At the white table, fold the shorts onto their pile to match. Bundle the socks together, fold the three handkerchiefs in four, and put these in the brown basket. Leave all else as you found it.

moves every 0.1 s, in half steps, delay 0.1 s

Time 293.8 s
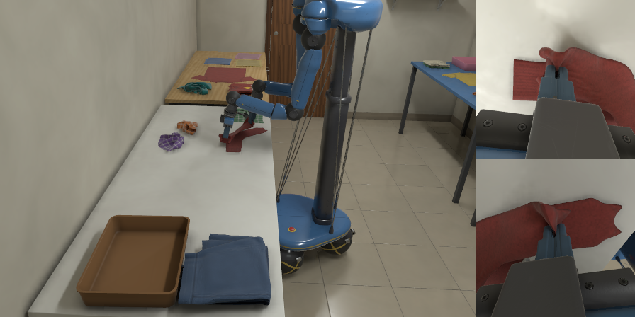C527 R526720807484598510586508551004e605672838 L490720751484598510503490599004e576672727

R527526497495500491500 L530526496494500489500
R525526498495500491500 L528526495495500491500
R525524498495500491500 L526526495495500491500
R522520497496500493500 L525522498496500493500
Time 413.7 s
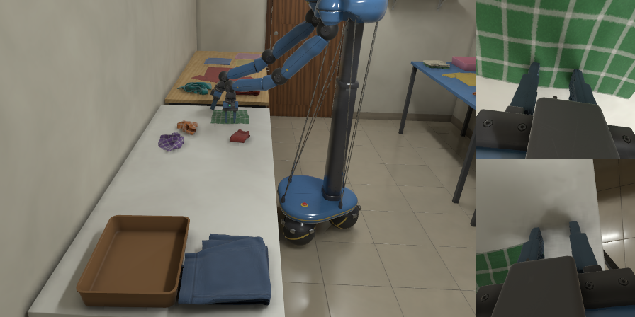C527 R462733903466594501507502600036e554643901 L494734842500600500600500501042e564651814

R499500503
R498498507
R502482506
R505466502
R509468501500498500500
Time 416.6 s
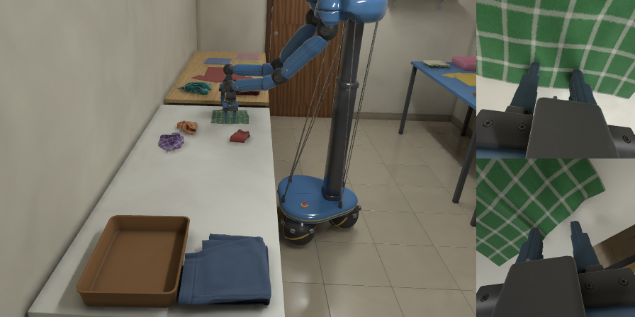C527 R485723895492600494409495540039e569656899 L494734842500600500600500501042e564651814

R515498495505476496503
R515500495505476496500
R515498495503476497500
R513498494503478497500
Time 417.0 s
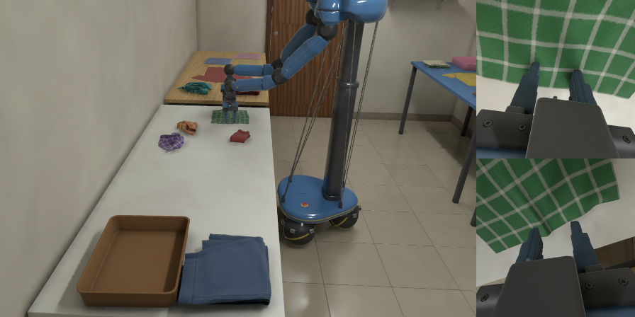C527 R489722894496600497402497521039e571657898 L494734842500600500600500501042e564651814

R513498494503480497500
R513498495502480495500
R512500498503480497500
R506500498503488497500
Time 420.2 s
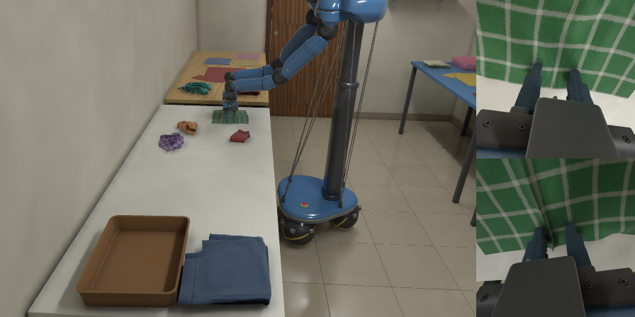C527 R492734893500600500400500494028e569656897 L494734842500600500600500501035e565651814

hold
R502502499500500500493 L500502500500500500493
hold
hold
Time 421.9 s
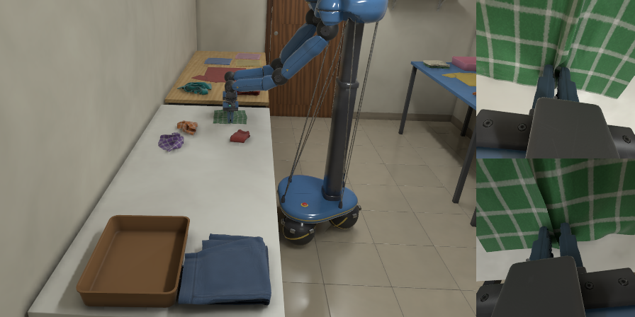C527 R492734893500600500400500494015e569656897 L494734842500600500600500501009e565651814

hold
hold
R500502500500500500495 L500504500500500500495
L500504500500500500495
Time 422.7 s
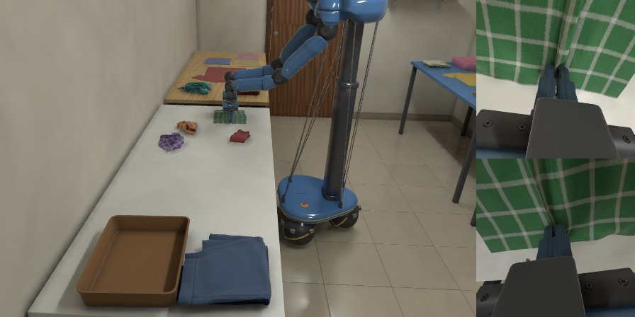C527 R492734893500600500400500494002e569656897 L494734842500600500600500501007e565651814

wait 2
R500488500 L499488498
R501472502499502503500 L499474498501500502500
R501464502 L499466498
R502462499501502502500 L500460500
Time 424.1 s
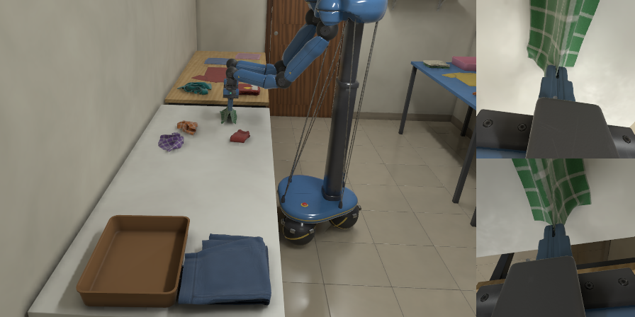C527 R492712893495600500400495499002e575660898 L493712842495600500600505501002e570655812

R513478502501522504500 L481478517501520504500
R516488505501528504500 L476488523501526504500
R521492506501530504500 L473492526501530504500
R521492506501530504500 L473492526502530506500
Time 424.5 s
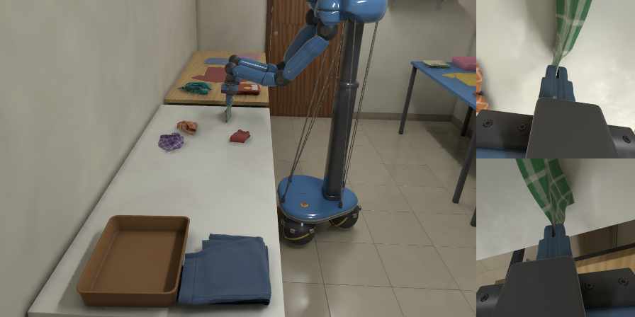C527 R495707894493600502401493514002e578662898 L489707845493600502599507486002e567653814

R520492504503528503500 L474492524502530506500
R520492504503528503500 L474492524501528504500
R520494504501528504500 L474490524503528503500
R518494504501526504500 L476492523503528503500
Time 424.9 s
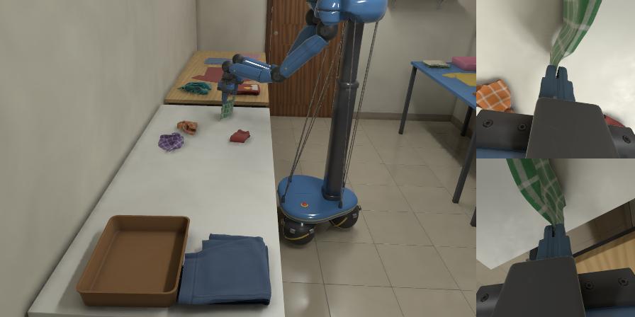C527 R500705895491599505407489536002e583664897 L483705851491599505593511464002e562648817

R516494505501526504500 L477494520501524504500
R518494502501524504500 L477492520502524506500
R516494503501522504500 L479492520501522504500
R516494503503522501500 L482494517501522504500
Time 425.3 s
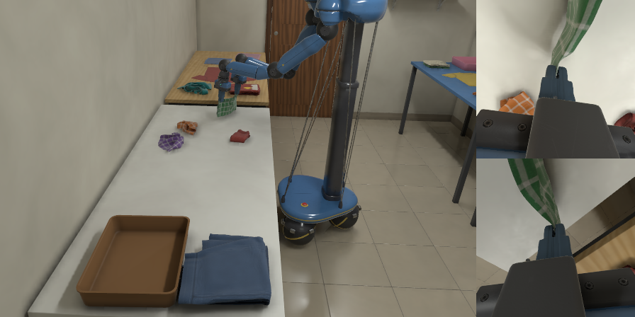C527 R504704896489599508417486553002e587666897 L478704856489599509583514447002e558643819

R516494503503520501500 L482494517501520504500
R514494504501520504500 L482494517501518504500
R514494504501520504500 L482492517501518504500
R514496504501516502500 L486496513501518502500
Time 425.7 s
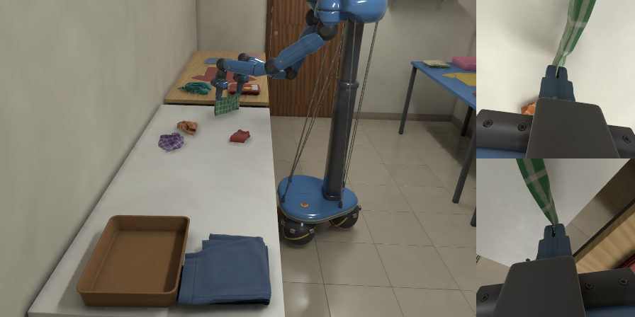C527 R507702896488599511427484566002e590667897 L473702859488599511574516434002e554637821

R507498502500510500500 L492498509
R502498499500504500500 L497498503501504502500
R500498500
hold
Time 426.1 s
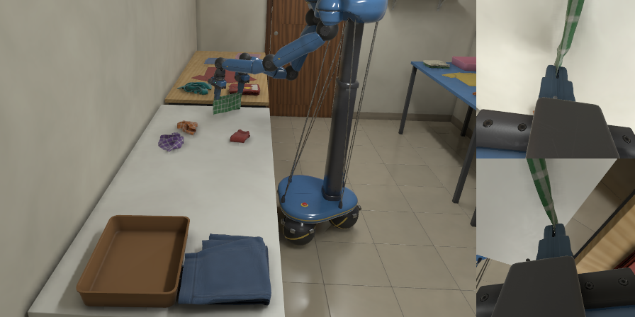C527 R509702897489599512432483572002e591667897 L471702861488599512568517428002e551634822

R500500500
hold
hold
hold
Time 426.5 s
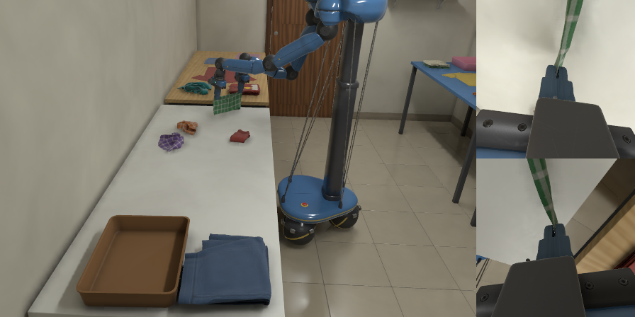C527 R509702897488599513432483572002e591667897 L471702861488598513567517428002e551634822

hold
hold
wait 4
R505508496503500501500 L505506496503500501500
R510516492503500503500 L508516491503500503500
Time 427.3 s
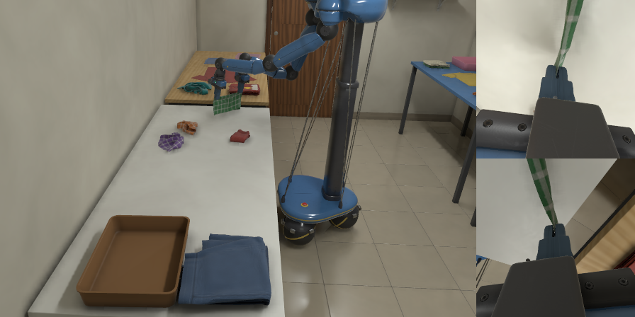C527 R508702897488599513432483572002e591667897 L471702861488598513567517428002e551634822

R512518492504500505500 L508520487503500503500
R511518490504500505500 L508518487505500502500
R513518489506500504500 L511516488506500504500
R515518488506500506500 L510516486507500508500
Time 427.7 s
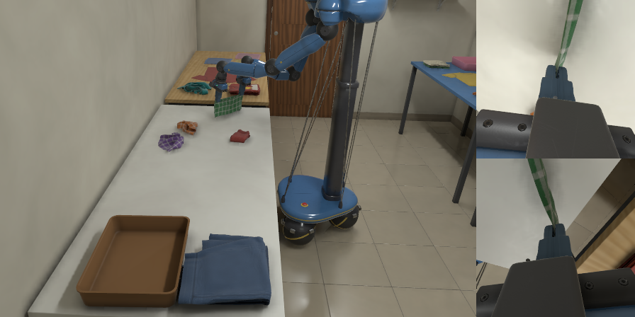C527 R511706895485598515433479571002e596669897 L473706859486598516567521429002e555640819

R514514487509500508500 L514516485510500509500
R518514483510500509500 L518514483510500509500
R519514481510500511500 L517514482510500511500
R519514481513500513500 L518512479513500513500
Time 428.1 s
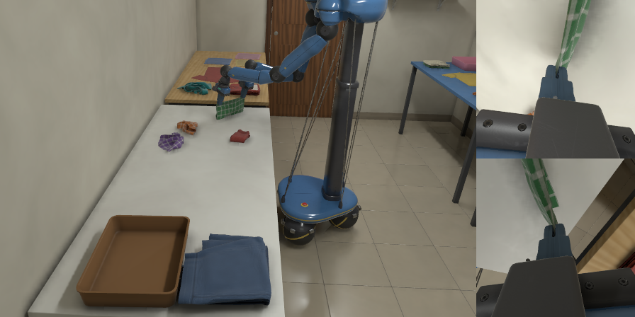C527 R514709892480596521434471569002e602670896 L476709856480596522566530431002e563649814

R519514481513500513500 L518514479513500513500
R521514480513500513500 L519516481513500513500
R521518480512500511500 L518518479512500511500
R521520480511500509500 L520520478512500511500
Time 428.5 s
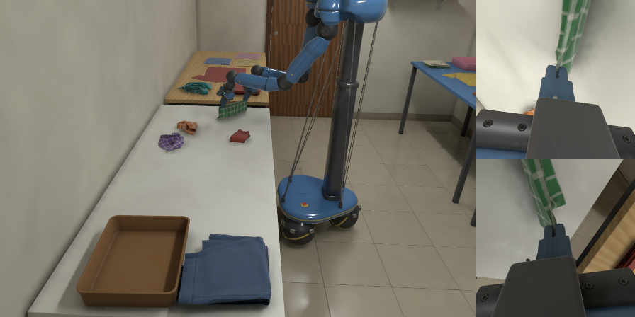C527 R518713887471591530438458566002e609672896 L480713852471591531562542434002e573658808

R521522480511500509500 L520520478510500511500
R520522478510500511500 L520522478510500511500
R521522480510500511500 L519522481510500509500
R519520481511500509500 L519522481510500509500
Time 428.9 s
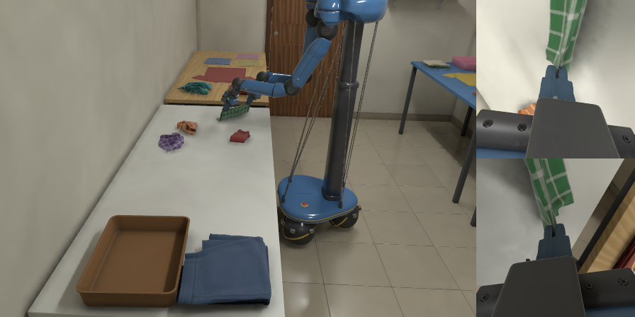C527 R522717883464585538441448562002e615672897 L485717847464585538558553438002e583664803

R519520481511500509500 L519520481512500511500
R519522481510500509500 L518522479511500509500
R519520481510500509500 L518520479510500509500
R518518483510500509500 L517518482510498509500
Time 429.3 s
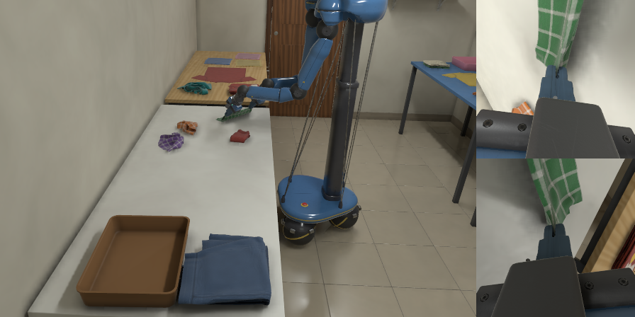C527 R527722878458579545446439557002e617672897 L489722842458579545554561443002e591668799

R518518483507500508500 L518518483509498508500
R516518484507500508500 L516518484507500508500
R516516486509500508500 L513516483507500508500
R514514485508500506500 L514514485507500508500
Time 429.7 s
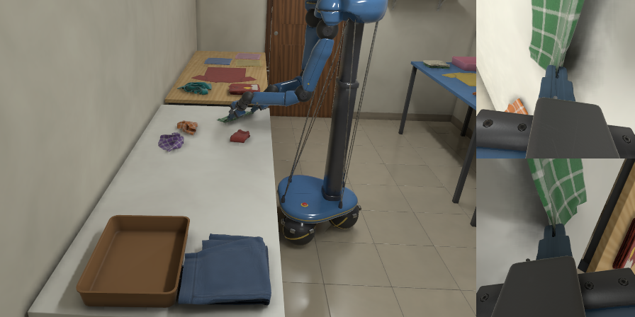C527 R530726874452573550450431553002e618672897 L493726839453573550550568447002e598670796

R514514485506500506500 L514514485507500508500
R514514487506500506500 L512514485506500506500
R513512489506500506500 L513514487506500506500
R511510490506500506500 L511512488506500506500
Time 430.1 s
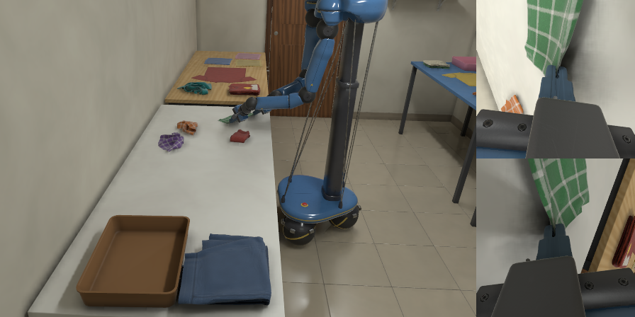C527 R533730871449567553454426549002e617672896 L495730835449567554546574451002e602671794

R508508493 L506506494
hold
L500500500
hold
hold
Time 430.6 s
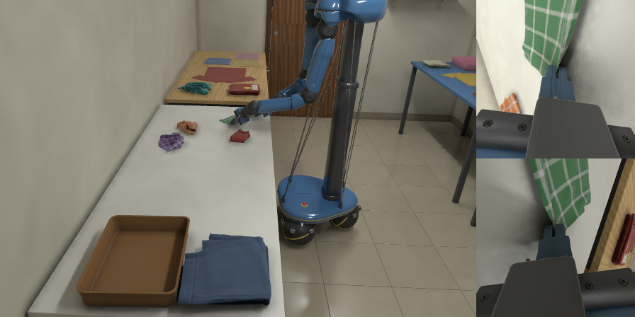C527 R535731870447564555456423547002e617672895 L497731834447565555544576453002e604671794

hold
R498498501500502500510 L500498500500500500506
R499496503 L499496503500500500510
R497494503 L497494503
R497494503500500500508 L497494503500500500513
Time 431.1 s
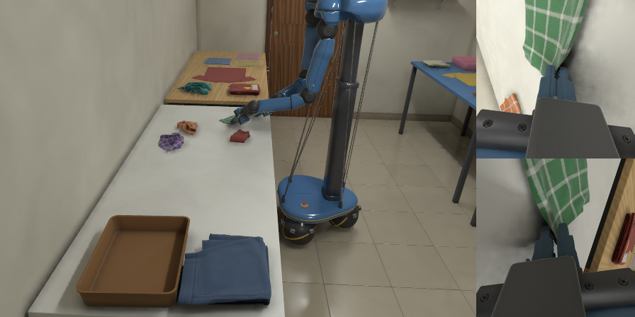C527 R535731870447564556456423547012e617672895 L497731834447565555544576453011e604671794

R497494503 L499496503
R499496503 L499496503
L501496502
R503498497 L503498497
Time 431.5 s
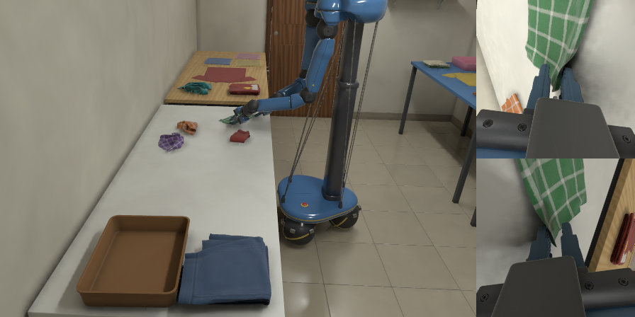C527 R534730870447564556456424547018e617672895 L496730834447565555544576453018e604671794

R511498490 L511498490
R517496482500500500504 L518496483500500500504
R520494478 L520494478
R522490478500500500506 L519488476500500500507
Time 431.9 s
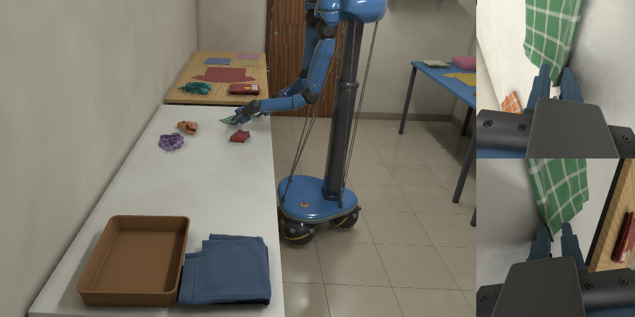C527 R537729868447564556456423547018e617672895 L499729832447565555544576453018e607672793

R517480482 L517480482
R511468488 L511470488
R508464493 L508466493
R505466496500500500504 L505464496500500500503
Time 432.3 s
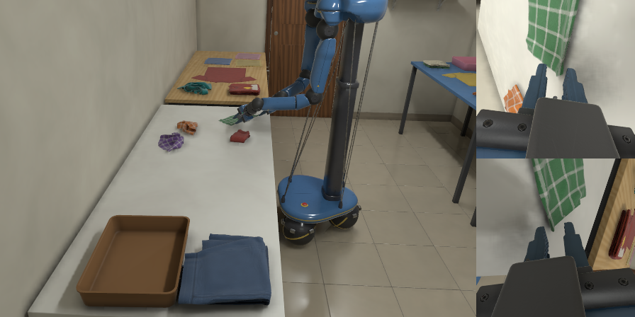C527 R540724864447564556456423547024e617672895 L502724828448565555544576453025e611672793

R503468497 L505468496
R503472497 L503474497
R503484497 L501484497
hold
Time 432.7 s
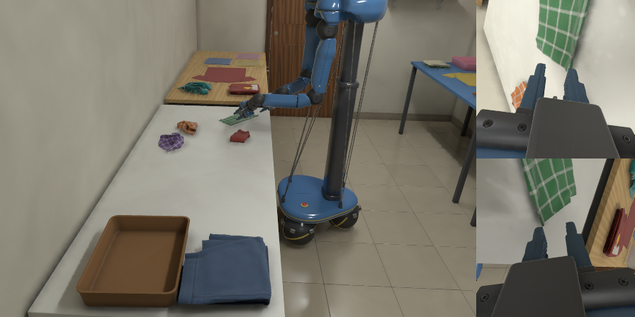C527 R541718863447564555456424547028e618672896 L503718827447565555544576453028e613672793

L500500500
hold
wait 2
R495502504494500494497 L500498500501494496500
R491504505487500487500 L498498501501490491503
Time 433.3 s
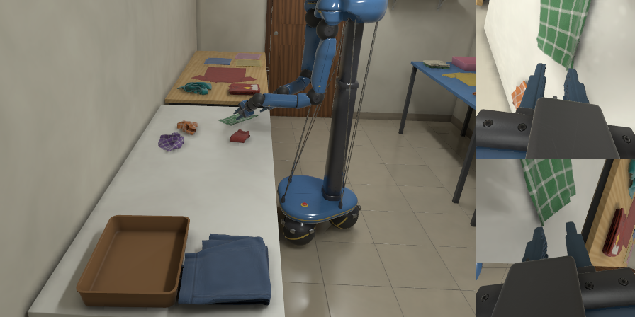C527 R541718863448565555455424547028e618672895 L503718827447565555545576453028e614672793

R489504506484500484500 L498500501500488487500
R489504506484500484495 L498500501499488485504
R487506506482500483500 L498498501499486484500
R487506505479500482497 L497498499499484484500
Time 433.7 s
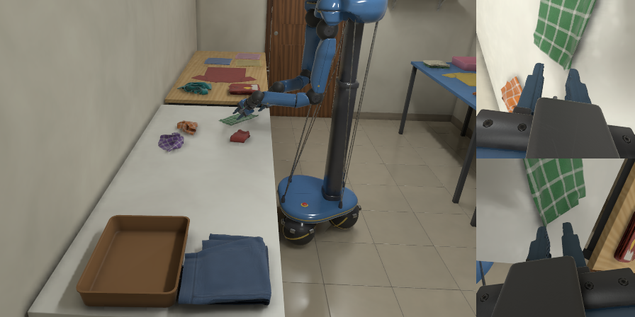C527 R538719865456577547447436556020e618672896 L503717827449570550557571458032e612672793

R487506505478500480500 L496498499498482482500
R487506506478500478496 L496498501497480480503
R486506507478500478500 L498498501499478477500
R486504507478500478497 L498498501499478477500
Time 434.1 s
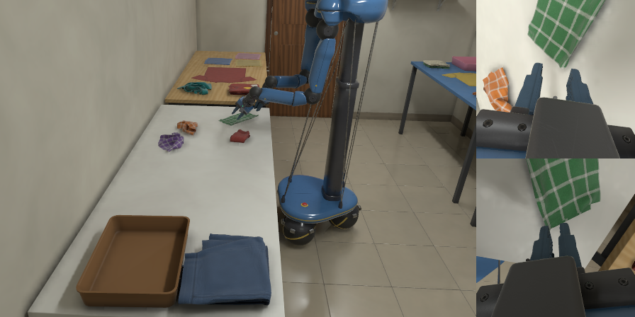C527 R535720866470590532438456565013e616672896 L502717827454578542572561467035e609672793

R486504507476500479500 L496498499499478477500
R486504507476500479500 L498498501499478477504
R489504506478500480500 L498498501499478477500
R491506503481500481500 L500498500497480480500
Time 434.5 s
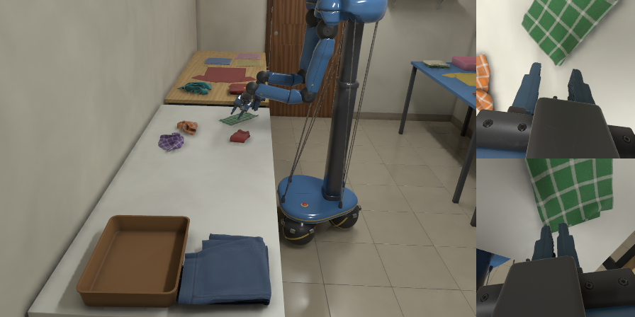C527 R532721867485598515433479571010e612672895 L501717827461586534586547480039e604671795

R494518500487500487500 L500498500498482482500
R497530499496500495503 L501498502500484481500
R499534498500500500503 L498498501499486484500
R501532497500500500503 L500498500499486485503
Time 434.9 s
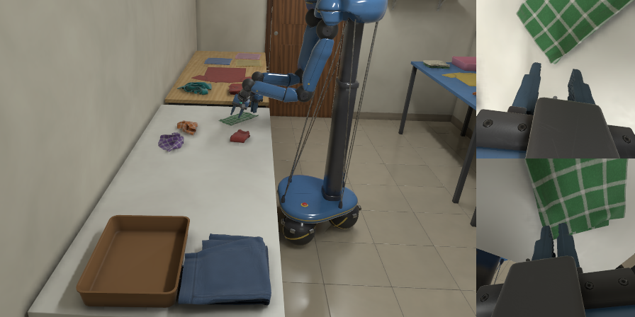C527 R531726867493599508432490572010e608671895 L501716828470591528594533492039e598670796

R505522496500500500503 L500498500500488487500
R506510494500500500495 L500498500498490488500
R509506490
R509506490 L501498502499498498500
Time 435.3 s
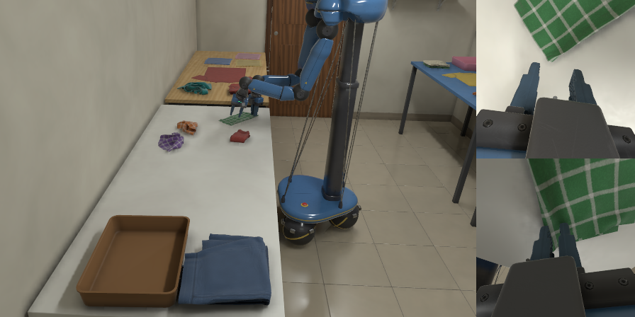C527 R532730866493599508432490572013e609671895 L501716827476594525597524500042e593669797

R511506490
R511506490
R511508488
R509506489
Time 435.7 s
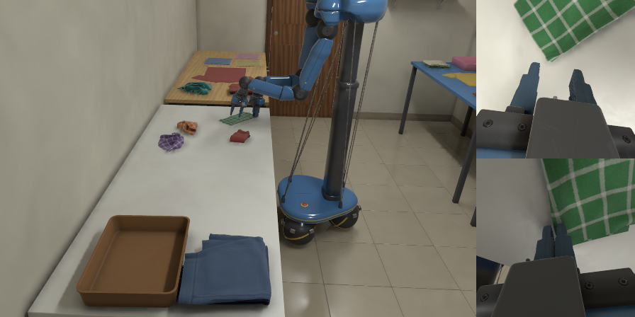C527 R534732864493599508432490572006e610672895 L501716828477594525597524500042e593668798

R508504491
R508502493500500500505
R506488500
R500472506500500500512
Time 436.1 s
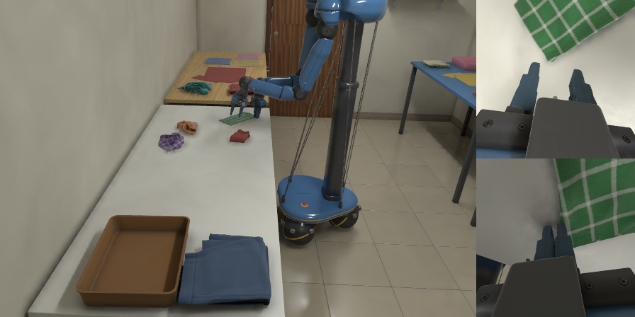C527 R536733862493599508432490572006e610672895 L501716828477594525597524500042e593668798

R497458510
R497450510500500500519
R498448511
R498448511500500500504
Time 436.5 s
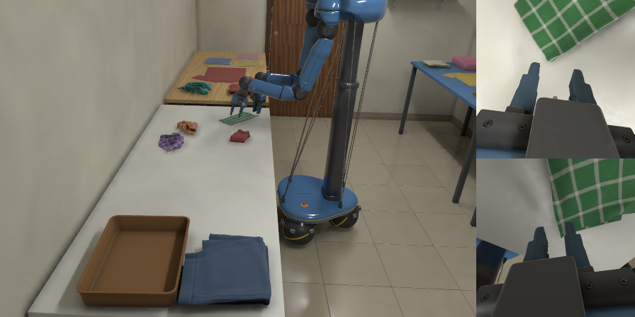C527 R535723864493599508432490572026e611672895 L501716828477594525597524500042e593668798

R499456509
R498466507
R499480504
hold
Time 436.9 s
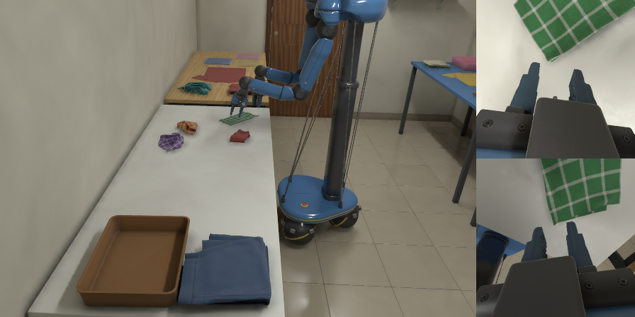C527 R535714866493599508432490572030e610672895 L501716828477594525597524500042e593668798

hold
hold
R491500505500492500500 L503500503502496499500
R482500510499482498503 L505502509504492499500
R481500513499480498500 L506502511503490497500
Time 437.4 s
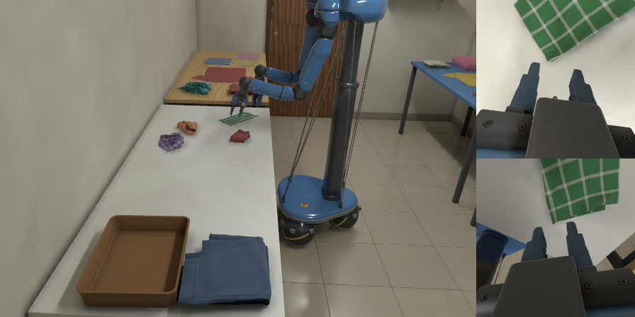C527 R534714867493599508430490570030e610672895 L501716828476594525597524502042e593669798

R481500513500480500500 L506502511503490497500
R479502513500478500500 L506502513504488499500
R479502513499476498500 L508502512504488499500
R480500515499476498500 L508500512504488499500
